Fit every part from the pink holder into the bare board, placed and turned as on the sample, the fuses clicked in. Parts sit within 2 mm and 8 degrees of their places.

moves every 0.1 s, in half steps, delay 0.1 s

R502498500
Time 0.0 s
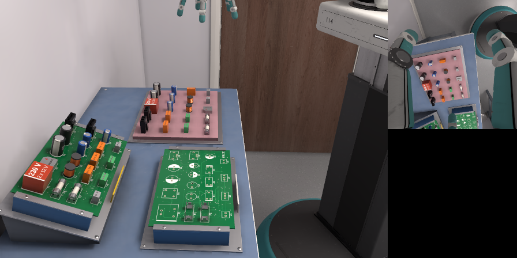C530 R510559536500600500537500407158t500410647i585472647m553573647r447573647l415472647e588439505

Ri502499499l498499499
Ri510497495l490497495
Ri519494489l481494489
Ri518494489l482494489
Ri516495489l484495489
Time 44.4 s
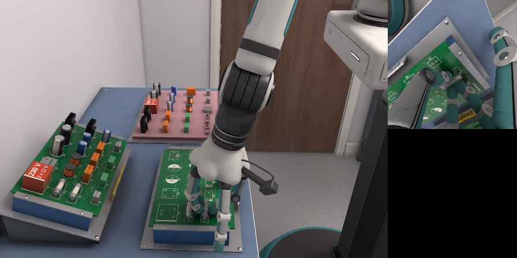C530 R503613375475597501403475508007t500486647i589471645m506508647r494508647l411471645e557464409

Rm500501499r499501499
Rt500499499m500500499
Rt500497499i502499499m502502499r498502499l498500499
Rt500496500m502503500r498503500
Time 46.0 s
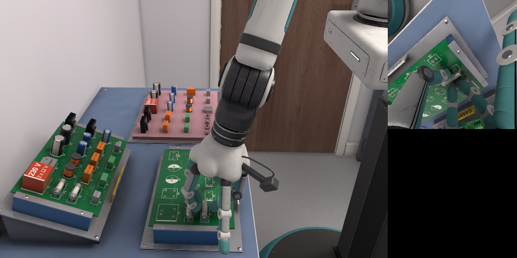C530 R504611375478597501403478508019t500482647i609465633m511514647r490514646l389464631e558463410

R507488502499498481500
R508490503499498481500
R512494502499496477500
R512498502499496477500
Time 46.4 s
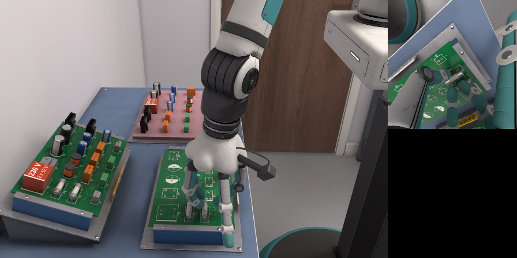C530 R506609375493600500400493506019t500482647i609465633m511514647r490514646l389464631e556463412

R507504502499498486500
R503508501
R501508502
R501508502500500500500
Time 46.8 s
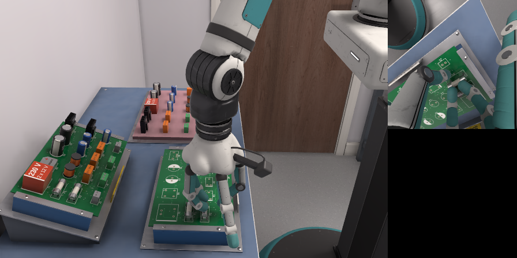C530 R507610375500600500400500505019t500482647i609465633m511514647r490514646l389464631e554465412

R503510503
R503512503
R504516505
R506518504m501502501r500502502
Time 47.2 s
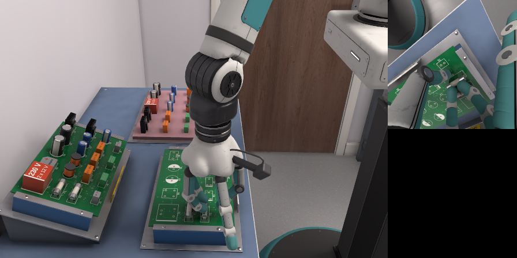C530 R506611375499600500400499505016t500482647i609465633m510512645r490512645l389464631e553466412

R506516504m501503502r499504503
Rm501504502
Rr499505503
Rm501505503r498506503
R504508505
R505488507m502506504r498507504
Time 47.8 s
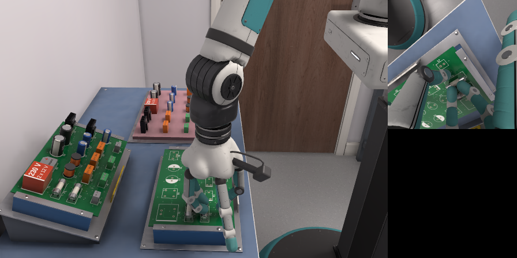C530 R506612375499600500400499505016t500482647i609465633m510512645r491512645l389464631e553466412

R503466518t500499500m502507503r497508504
R496458549m501503501r499503501
R490464584497500499500m500499499r500498499
R487484604m500497499r501497498
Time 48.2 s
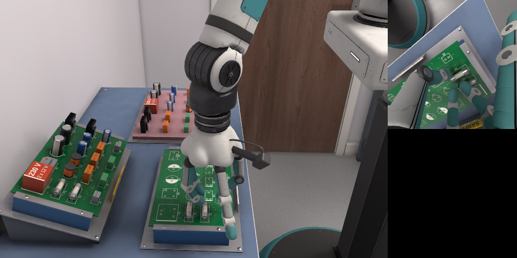C530 R506606382500600500400500505025t500481647i609465633m511518648r488518648l389464631e555460419

R485502609498500501500m500497499
R485512609498500501500
R485514609498500501500
R486514611498500501500r500499500
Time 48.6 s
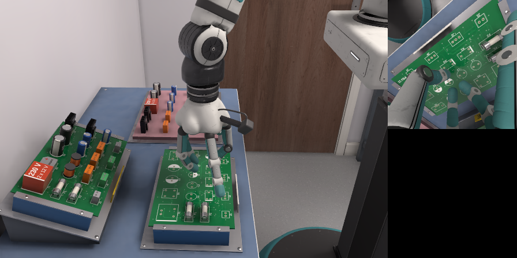C530 R502607405500600497400500505022t500481647i609465633m511515647r489516647l389464631e551458431

R486514611498500501500
R486514611498500501500
R486514611498500501500
R486514611498500501500
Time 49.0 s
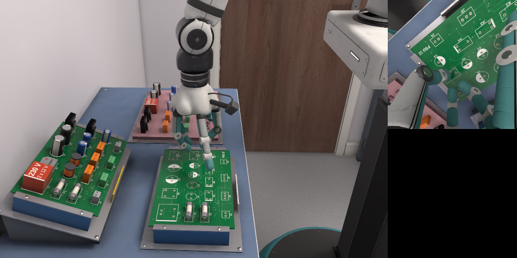C530 R498610429500600495400500505021t500481647i609465633m511515647r489515647l389464631e546458444

R485514609498500501500
R484514607498500501500
R487514604
R489510588500500500500
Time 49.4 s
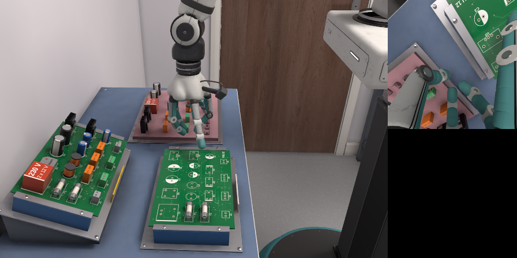C530 R495613450500600493400500504021t500481647i609465633m511515647r489515647l389464631e543461455

R493508565500500500500
R497504536
hold
hold
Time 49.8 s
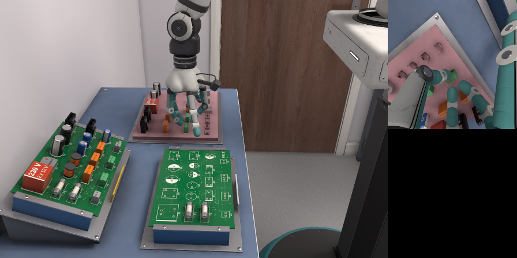C530 R493615464500600492400500504021t500481647i609465633m511515647r489515647l389464631e541463463

hold
hold
R501498502
R501504502
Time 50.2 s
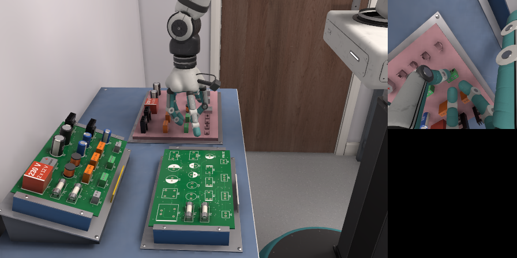C530 R493615464500600492400500504021t500481647i609465633m511515647r489515647l389464631e541463463

R503512501
R502518499
R500520500
R501514502
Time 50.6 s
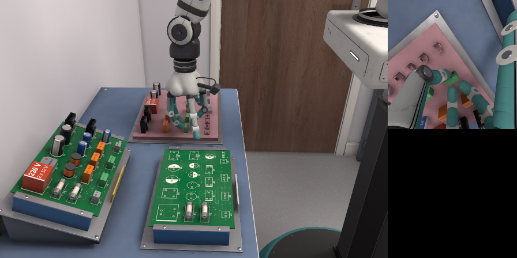C530 R492619464500600492400500505021t500481647i609465633m511515647r489515647l389464631e539466463

hold
hold
Rt500502500m498498500r501498500
Rt500506500m496495500r503496500
Rr503496500
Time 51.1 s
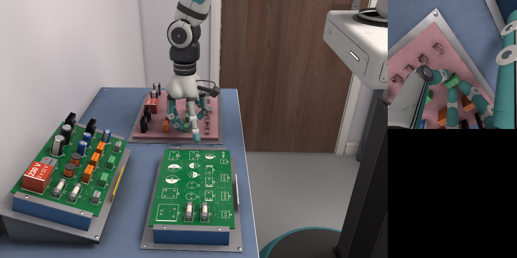C530 R492620464500600492400500505019t500482647i609465633m511514647r490514647l389464631e539466463

Rt500506500m496495499r504495500
Rt500501499m497496499r504495499
Rt500506497i503499497m496495497r503496497l499500499
Rt500511493i501500499m494491494r505492494l502501502
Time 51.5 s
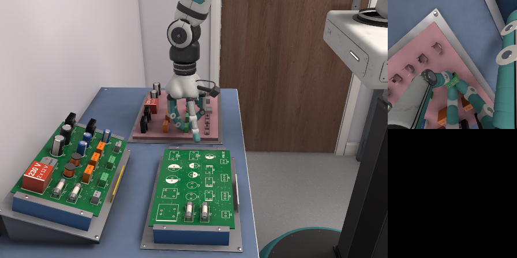C530 R492620464500600492400500505011t500485648i609465633m508511648r493511648l389464631e539466463

Rt500516490i497501502m492489492r506490492l505502505
Ri495501504m493489492l507502506
Ri495501504l507502506
Rt500514492l506502505
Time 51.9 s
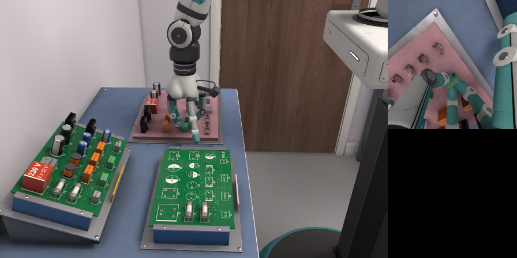C530 R492620464500600492400500505008t500487646i604466637m507510647r493510646l393465635e539466463

Ri498501501
hold
R502496499
R505478496i496501502m495488493r506490494l501500500
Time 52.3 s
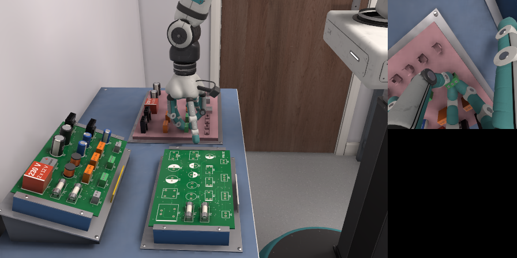C530 R492620464500600492400500505008t500487646i600468640m507510647r493510646l399468640e539466463

R508460486498500501500i495502503
R517452457i494502503r505490494
R529454426i495502503
R534466407
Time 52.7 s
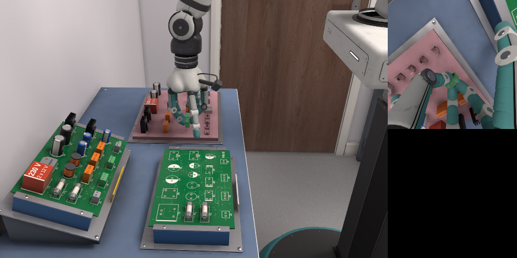C530 R495612457499600492400500505008t500487646i594469643m507510647r493510646l404469643e545459458

R537480397499500498500i496501502r505489494
R539486397
R539488397499500498500
R539488397
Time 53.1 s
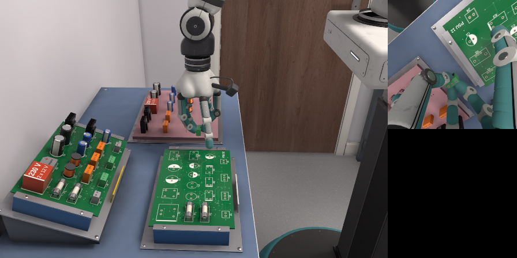C530 R502608438500600492400500505008t500487647i591471645m507510647r493510646l405469643e549455448

R539490397497500499500
R540496398
R537502404
R529518426
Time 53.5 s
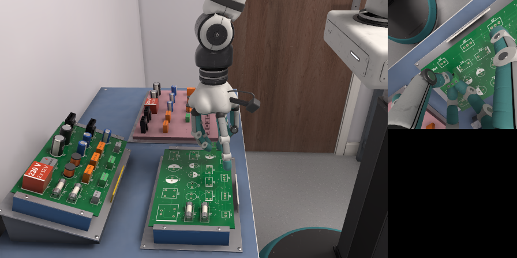C530 R511607412501600492400501505008t500487647i590471645m507510647r493510646l405469643e555454433

R518530454497500499500
R507522480
hold
Rt500515491m496488493r504489493
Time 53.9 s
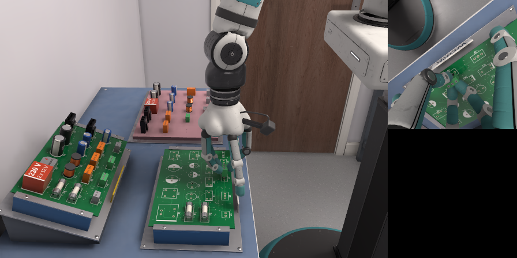C530 R514611403501600492400502505008t500487647i590471645m507510647r493510646l405469643e553457428

R503496503500500500500
R503498501
hold
hold
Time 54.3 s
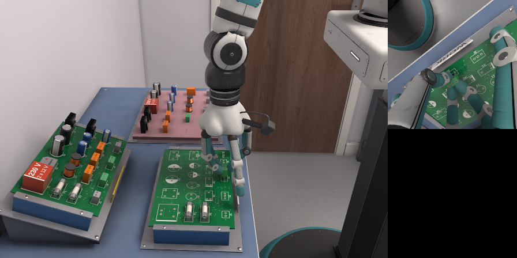C530 R514611403502600492400502505008t500487647i590471645m507509647r493510646l405469643e553457428

hold
hold
R503500501500502500500
R503502501
R503502501
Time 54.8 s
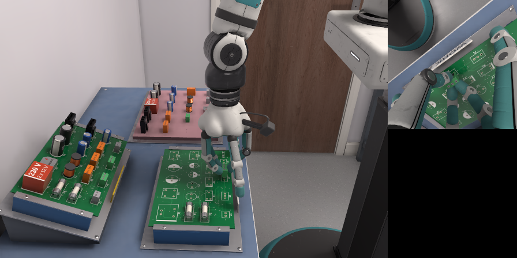C530 R514611403502600492400502506008t500487647i590471645m507509647r493510646l405469643e553457428

R503502501
R501504502m497488493r503489494
R501504504
R501504504
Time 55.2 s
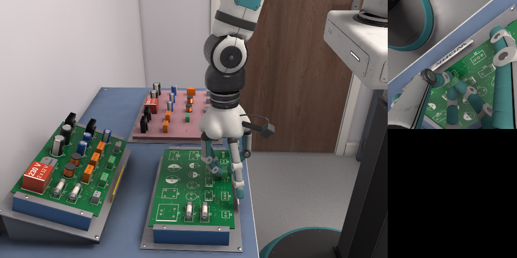C530 R514613403502600492400502506008t500487647i590471645m507509646r493510646l405469643e552458427

R503502501
hold
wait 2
R503500503t500508496m498494497r501494497l498499499
R501502504t500501500m500499500r500499500l499500500
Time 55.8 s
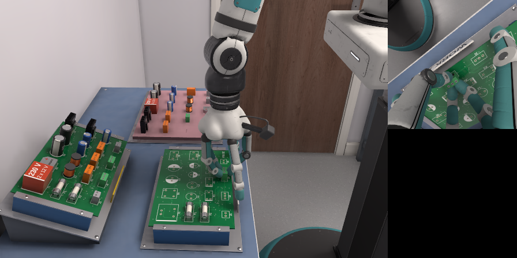C530 R514613403502600492400502506008t500487647i590471645m507509646r493510646l405469643e552458427

Rt500499500m500501500r500501500
Rm501501500r499501500
R503498501t500500499
Rt500499499i501500499m501501499r499501499l498499499
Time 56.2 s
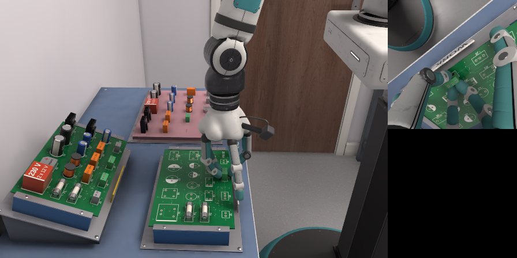C530 R514614403502600492400502506012t500485647i590471645m508511647r492511647l406470644e552458427

Rt500495499i505498497m504504499r497504499l495498496
R504496500i513496492m504505500r496504500l490497493
R504494500t500497500i516495490m503504501r497503501l486495490
R501492504i515495490m501502501l487496490
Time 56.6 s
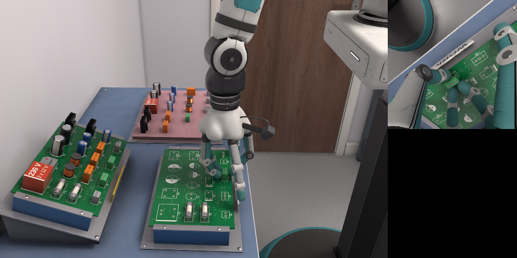C530 R515613403502600492400502506022t500480646i600467639m511515646r489515646l397467638e552458427

R497478510i511496492
R491466521t500501500i507498494
R477468546l496499496
R462478568501500502500
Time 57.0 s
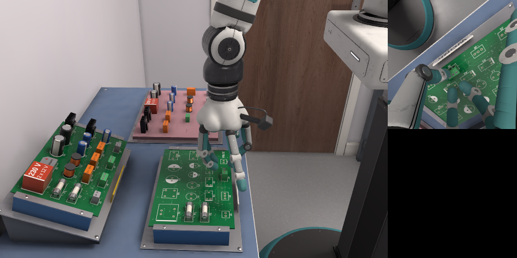C530 R512608408502600492400502506022t500481646i610464632m512516647r489515647l390464632e554455432

R452492581l496499496
R452504586503500501500l498499498
R452510586i502499498
R452510586503500501500l497499497
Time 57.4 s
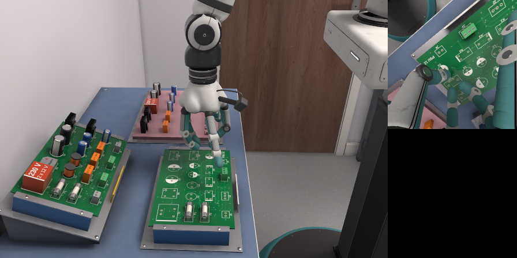C530 R501608426501600492400501506022t500481646i609465633m512516647r489515647l390464632e549456441

R452512586
R452512586503500501500i504499496
R452512586504500500500l496499496
R452510586
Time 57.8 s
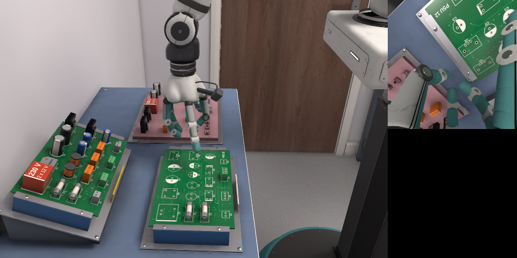C530 R490611444501600494400501505022t500481646i609465633m512516647r489515647l390464632e543461451

R453510583503500503500i502499498
R456510580
R464508566503498501500l498499497
R474504549i504499496
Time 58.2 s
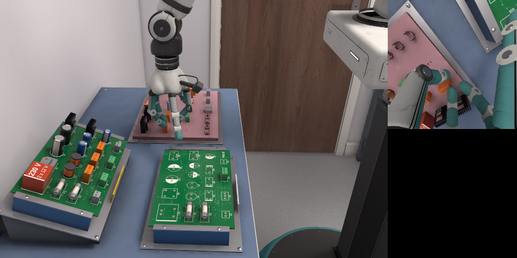C530 R480613461500600495400500505022t500481646i608465633m512516647r489515647l390465632e538467460

R487502527
Rl498499498
Rl498499498
hold
